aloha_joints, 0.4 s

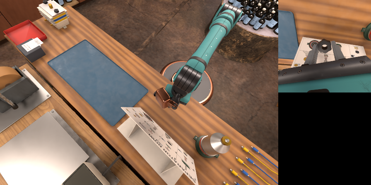R joints -23 1 89 0 90 -12, 620 239 204, 0 0 -100, -58 82 0, 41. Base. Camera 961 377 874, -31 -35 -88, -84 53 8
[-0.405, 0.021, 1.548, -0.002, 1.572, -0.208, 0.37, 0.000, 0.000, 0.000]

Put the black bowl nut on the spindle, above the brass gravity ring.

[-0.591, 0.048, 1.472, 0.004, 1.615, -0.315, 0.28, 0.000, 0.000, 0.000]
